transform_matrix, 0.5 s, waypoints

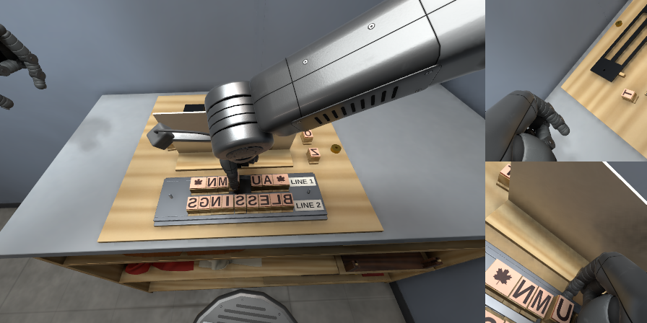R 388 66 917, -16 -3 -99, 98 15 -16, 15, tips 15 26 124, 15 66 125, 6 45 62, -10 43 56, -22 42 51. L 388 398 1107, 0 0 -100, -98 18 0, 25, tips 15 -19 124, 15 -75 125, 6 -43 74, -9 -40 65, -21 -39 60. Base. Head 7 42. Camera 147 13 1272, 63 9 -77, 12 -99 -2
right matrix: -0.152 0.975 -0.159 0.388 0.988 0.150 -0.027 0.066 -0.003 -0.161 -0.987 0.917; gripper: 0.015; thumb: 0.015 0.026 0.124; index: 0.015 0.066 0.125; middle: 0.006 0.045 0.062; ring: -0.010 0.043 0.056; little: -0.022 0.042 0.051
left matrix: -0.176 -0.984 -0.001 0.388 -0.984 0.176 -0.001 0.398 0.002 0.001 -1.000 1.107; gripper: 0.025; thumb: 0.015 -0.019 0.124; index: 0.015 -0.075 0.125; middle: 0.006 -0.043 0.074; ring: -0.009 -0.040 0.065; little: -0.021 -0.039 0.060
base: 0.000 0.000 0.000
head: 0.120 0.739

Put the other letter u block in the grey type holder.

right matrix: -0.152 0.975 -0.159 0.390 0.988 0.150 -0.025 0.070 -0.001 -0.161 -0.987 0.908; gripper: 0.000; thumb: 0.016 0.036 0.121; index: 0.016 0.055 0.122; middle: 0.006 0.045 0.063; ring: -0.010 0.042 0.056; little: -0.021 0.042 0.051
left matrix: -0.176 -0.984 -0.001 0.389 -0.984 0.176 -0.001 0.398 0.002 0.001 -1.000 1.106; thumb: 0.015 -0.018 0.124
base: 0.000 -0.001 0.000
